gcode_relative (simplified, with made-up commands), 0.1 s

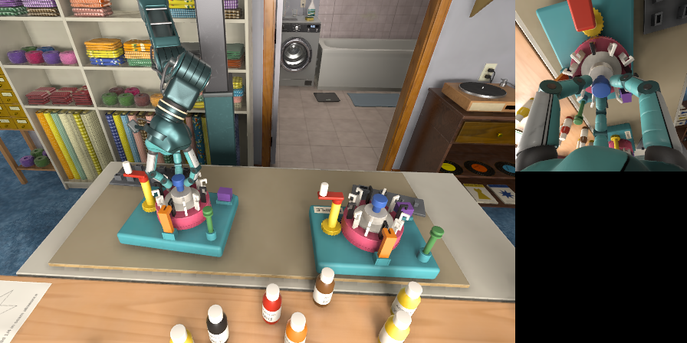R -32 556 156, 0 -1 -100, -83 -56 0, 32, tips 0 -24 152, 21 12 152, -21 12 152. Base. Camera -168 1089 559, -8 -80 -59, -100 10 0

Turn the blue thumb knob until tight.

G91 G1 X0.0 Y0.0 Z0.0 A0.1 B-0.1 C9.4 S34.8
M100 (thumb) 0.0 -1.2 0.0
